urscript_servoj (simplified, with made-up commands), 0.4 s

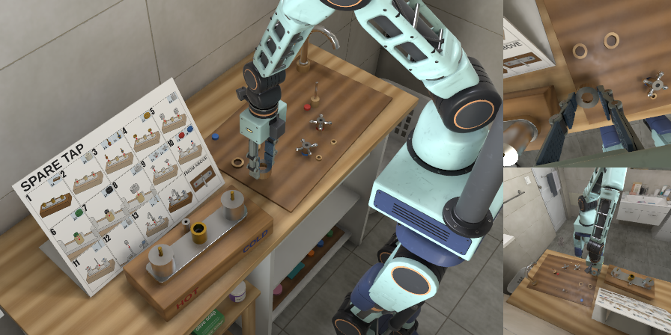R joints -45 38 -27 126 43 25 -15, 389 137 79, 0 1 -100, -4 -100 -1, 43. Torso joints 445. Base. Camera -144 858 1126, 40 -51 -76, -79 -61 -1
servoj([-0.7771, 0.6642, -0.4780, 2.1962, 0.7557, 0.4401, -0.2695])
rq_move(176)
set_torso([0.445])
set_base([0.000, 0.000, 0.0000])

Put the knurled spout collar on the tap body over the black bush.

servoj([-0.8196, 0.6093, -0.4468, 2.0515, 0.4734, 0.5800, -0.6228])
rq_move(195)
